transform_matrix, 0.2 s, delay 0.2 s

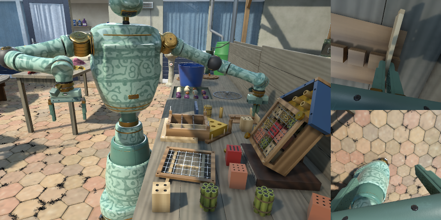R 346 -330 164, 0 0 -100, -20 -98 0, 110. L 353 699 37, -1 -1 -100, 47 88 -1, 5. Base. Camera 1301 -296 514, -87 37 -34, 39 92 1
right matrix: 0.979 -0.205 -0.003 0.346 -0.205 -0.979 -0.004 -0.330 -0.002 0.005 -1.000 0.164; gripper: 0.110
left matrix: -0.884 0.468 -0.011 0.353 0.468 0.884 -0.006 0.699 0.006 -0.010 -1.000 0.037; gripper: 0.005
base: 0.000 0.000 0.000

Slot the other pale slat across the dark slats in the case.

left matrix: -0.884 0.468 -0.010 0.353 0.468 0.884 -0.006 0.699 0.006 -0.010 -1.000 0.051; gripper: 0.000
